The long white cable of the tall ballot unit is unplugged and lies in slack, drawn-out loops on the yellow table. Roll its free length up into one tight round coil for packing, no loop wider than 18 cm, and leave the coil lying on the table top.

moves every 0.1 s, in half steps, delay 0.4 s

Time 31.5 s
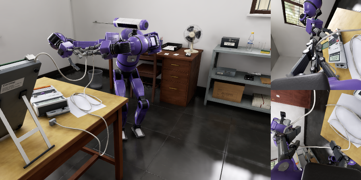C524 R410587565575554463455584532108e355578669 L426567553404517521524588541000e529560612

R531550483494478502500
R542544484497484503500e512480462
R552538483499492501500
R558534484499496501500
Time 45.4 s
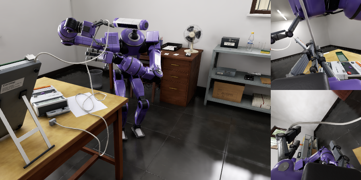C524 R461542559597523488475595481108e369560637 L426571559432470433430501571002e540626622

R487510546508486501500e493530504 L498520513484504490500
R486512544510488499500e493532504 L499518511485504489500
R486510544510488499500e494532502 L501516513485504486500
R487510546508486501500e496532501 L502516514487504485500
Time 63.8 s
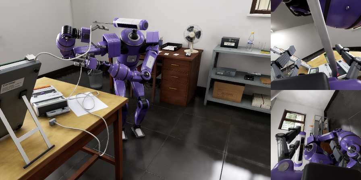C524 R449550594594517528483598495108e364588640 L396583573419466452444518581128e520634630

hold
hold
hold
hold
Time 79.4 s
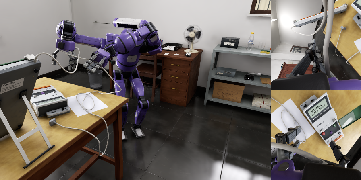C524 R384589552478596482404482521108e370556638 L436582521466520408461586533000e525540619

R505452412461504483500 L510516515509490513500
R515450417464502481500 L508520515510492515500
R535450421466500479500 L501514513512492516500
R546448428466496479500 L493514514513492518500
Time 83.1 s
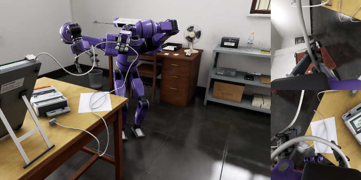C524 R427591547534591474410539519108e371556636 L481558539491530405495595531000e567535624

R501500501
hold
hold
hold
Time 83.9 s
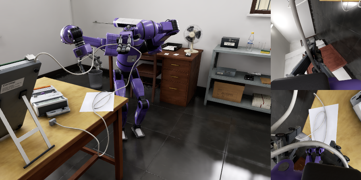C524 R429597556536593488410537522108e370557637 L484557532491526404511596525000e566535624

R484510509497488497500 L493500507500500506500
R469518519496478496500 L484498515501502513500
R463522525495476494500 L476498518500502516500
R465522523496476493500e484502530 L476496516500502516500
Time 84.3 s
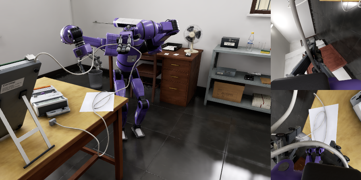C524 R429597556536593488410537521108e370557637 L484557532491526404511596525000e566535624

R465522520496476493500e487498528 L476498516500502516500
R463522522495476494500 L476496516500502516500
R465522523495476494500 L475492517500502516500
R465522523496478493500 L475492517500502516500e492502497
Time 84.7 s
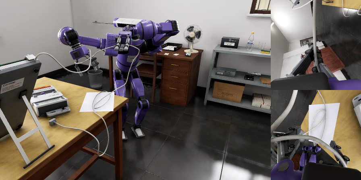C524 R423601560541591491409541506108e367558641 L480557535488525404503597525000e566536624

R465522523496478493500 L474492515500502516500e489500496
R463522522493478493500 L472492514500502516500e488502495
R465520523493478493500 L471490515500502516500
R465522523495478491500 L471490515500502516500
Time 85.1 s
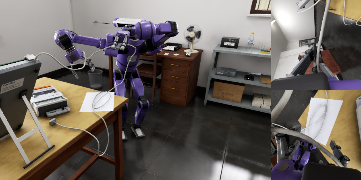C524 R416605565546589496412546488108e364558647 L474556539484524404491596525000e565538622

R465522520494478490500 L469488514500502516500
R466520519493480493500 L471490512500502516500
R478510514496488496500 L484492509
L496496504
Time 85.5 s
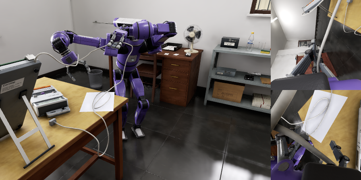C524 R408610570552586501418550471108e362559652 L468554542480522404480595526000e563538621

hold
R500502500500500500500 L500500500
hold
hold
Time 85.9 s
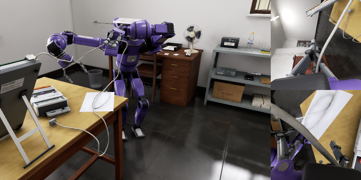C524 R402613573556583504425553460108e361561654 L463552544477520405472593526000e560540620

hold
hold
L500500500501500501500
hold
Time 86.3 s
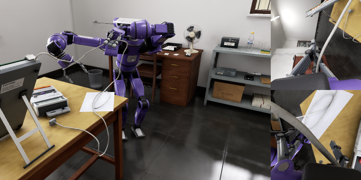C524 R402614573556583505425552460108e361561654 L463552544477520405473593526000e560540620

hold
hold
hold
hold
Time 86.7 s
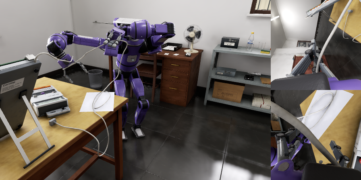C524 R402614573555583505425552460108e361561654 L463552544477520405472592526000e560540620

hold
hold
hold
hold
hold
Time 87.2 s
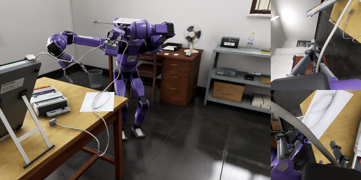C524 R402614573555583505425552460108e361561654 L463552544477520405472592526000e560540620

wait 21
Re497512503
Re494526502
Re494528502
Re494530500
Re494532500
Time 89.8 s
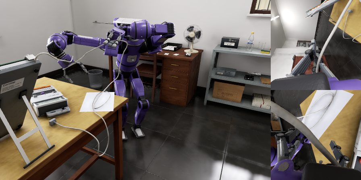C524 R402614573555583505425552460108e361561654 L463552544477520405472592526000e560540620

Re496528498
R499500501e496534498
Re496538498
Re497534497
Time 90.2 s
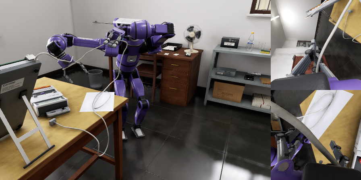C524 R402614573555583505425552460108e360566654 L463552544477520405472592526000e560540620

Re499534496
Re499540496 Le503496503
Re499544493
Re503544492 Le501496501
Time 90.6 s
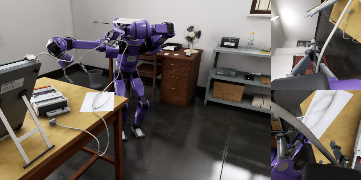C524 R402613573555583505425552460108e359573653 L463552544477520405472592526000e560540620

Re503544492
Re507546486
Re508548485
Re509548486
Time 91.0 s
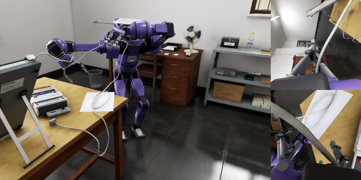C524 R402613573556583505425552460108e359581652 L463552544477520405472592526000e559539620

Re512552484 L501500501
R500490473494508500500e517540471 L500494518499494501500
R498478438487516501500e516510464 L500490545500486503500
R501466422482522500500e510486469 L499490562501482504500
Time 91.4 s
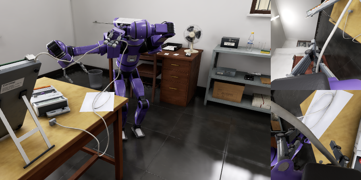C524 R402613573556583505425552460108e361591649 L463552544477520405472592526000e559539620

R508458424479524497500e506480479 L502494565500480506500
R514450431480524496500 L506504567501478507500
R521444439481522493500 L507508568502478511500
R527438446479522492500 L507514568503478513500
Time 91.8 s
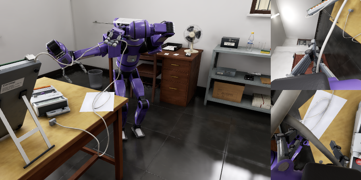C524 R402612569555583500423551461108e364598643 L463552547480519404470592525000e558537620

R533434455481522490500 L510518566502478514500e462496499
R538428464481520487500 L509522564502480514500e462498499
R542426469481520485500 L508528560503480519500e462504496
R543424473483518483500 L507532553503480521500
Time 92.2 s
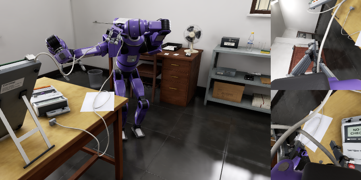C524 R405601551556580478418548469108e366593638 L464551563495519402461590519000e551534621

R545422479483516483500 L504536547503482521500e459504499
R546422483484514482500 L500536540503484521500e463484509
R546422486486510481500 L498536534504484523500e465474515
R545424487486508478500 L494540524506486524500e467486511
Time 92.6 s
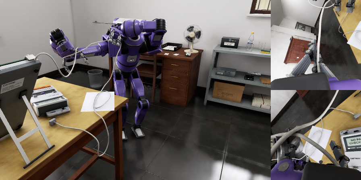C524 R413586543557571459418552475108e366591636 L466556577508520402447584513000e543534620

R545426487487508477500 L489542512504488526500e471500504
R543428488490506477500 L483542502504492526500e476516494
R543428491492502475500 L478540493503494527500
R543430491492500475500e516500473 L474538483503496527500
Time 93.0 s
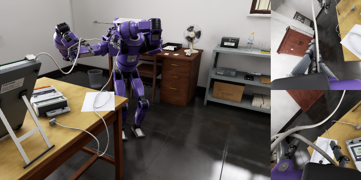C524 R422571540560560447422558477108e367588634 L466563585515523404434575508000e535532622

R543434491492498475500 L472538474503498527500
R544436493494494476500 L471534464503500527500
R544438498496492477500 L469530458501502526500
R544444501496492477500 L469526453500504524500e505530488
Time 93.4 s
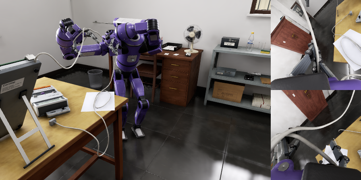C524 R433553537566543438432569475108e369585632 L463572586518529406419558502000e530535620

R547450501497490479500 L469524444501506523500
R545456503498486480500 L470522439501510523500
R545462506498484480500 L470522436500512521500
R545474508500482482500 L473520433499514520500
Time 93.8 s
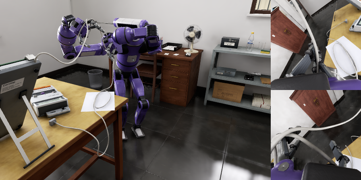C524 R443539536575527439446578469108e372582627 L456579579514534407409541502000e529544617

R543482513501480483500 L475520429497516518500e528530489
R543488515502480485500 L480520429495518515500e526528490
R546498518504478486500 L484518431495520512500e532530491
R545508524505476488500 L490516434495522510500
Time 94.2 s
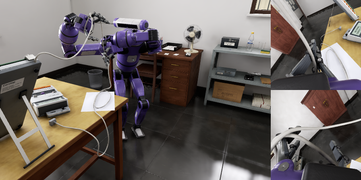C524 R453530537583514446462585463108e374580623 L450584566503536407403525506000e531551614

R545514527508474491500 L497516436494522508500
R533512522505482493500 L500510455494516505500
hold
R498500504500498500500
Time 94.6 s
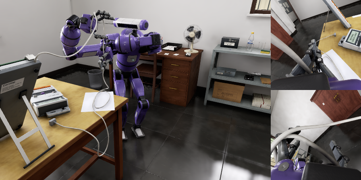C524 R463527540592505460478589460108e378583617 L445588551488534407402514517000e536557612

hold
R501500499
L500502497
hold
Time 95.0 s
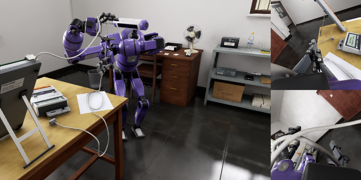C524 R470529544596501472488591461108e382589614 L445591542477530407404511527000e542562611

hold
hold
hold
hold
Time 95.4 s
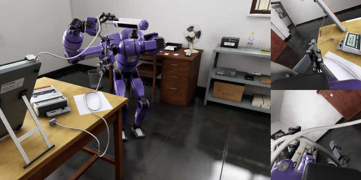C524 R470529544596501473488591461108e382588613 L445591542477530407404511527000e542563611

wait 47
Le503536495
Le506572492
L500502500e502588493
Le497588497
Le491592502
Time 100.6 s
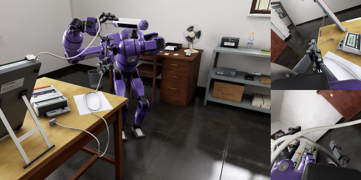C524 R470529544596501473488591461108e382588613 L445591542477530407404511527000e542563611

Le487586506
Le482584510
L501502499e478584514
R512502511501492499500 L503504479496506501500e495562512
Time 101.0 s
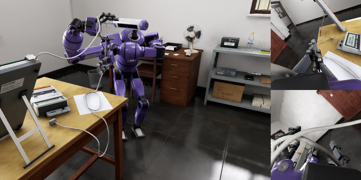C524 R470529544596501473488591461108e382588613 L445590542477530408404511527000e542580610

R531508526506478498500 L506510455493516501500
R539518535509472498500 L508514440490522498500
R535524536508470501500 L508514437489526496500
R524530540508470503500 L504512441486526493500
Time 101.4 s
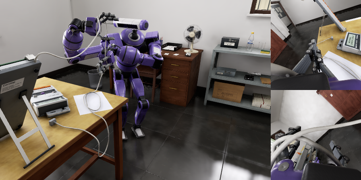C524 R470529544596501473488591461108e382588613 L445590542477530408405511528000e538598612

R517536541511470506500 L505510442485524492500
R509544540512472511500e507506493 L503510444484524488500e526476496
R502550538509474513500e503502497 L505508445484524485500
R492556539509474516500 L503504449484522482500
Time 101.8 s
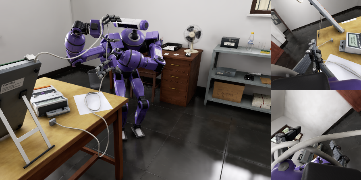C524 R476533551600501491496593464108e387592609 L446593530464525410410514540000e544602613

R485562537509476519500 L503504452484520482500
R477566534509478522500 L503502458484518479500
R470568532507478523500 L502500460483516478500
R464572532507480526500 L501496465483512478500
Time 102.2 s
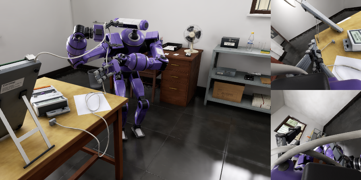C524 R479542560599507512497596471108e390595607 L447595518450519415420528553000e549598612

R457574530505484527500 L500496470484510476500
R449574527502486530500e473486524 L500492476483508475500
R445576522501488531500e473482524 L497488481483506475500
R439576516501492531500 L495488488486504475500
